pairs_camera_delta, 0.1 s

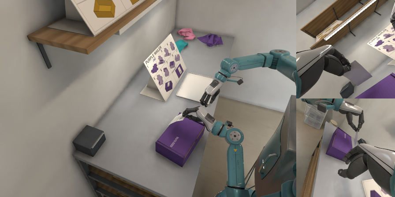R 329 25 1060, -3 76 65, -83 34 -44, 30, tips 15 24 124, 21 69 125, 4 69 125. L 180 77 911, -67 7 74, 46 82 34, 0, tips 15 -41 123, 21 -50 125, 3 -51 125. Base. Camera 1667, -2 -73 -68

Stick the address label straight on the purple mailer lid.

R: position x=+1 y=+0 z=-1 grip=+1 thumb thumb_x=+0 thumb_y=+0 thumb_z=+0 index index_x=+0 index_y=+0 index_z=+0 middle middle_x=+0 middle_y=+0 middle_z=+0 | L: position x=+1 y=+0 z=-1 rotation rx=+0.1 ry=+0.0 rz=+0.0 grip=+1 thumb thumb_x=+4 thumb_y=-25 thumb_z=-12 index index_x=-3 index_y=+21 index_z=-12 middle middle_x=+2 middle_y=+10 middle_z=-5 | base forward=+1 left=+0 turn_left=+0.0
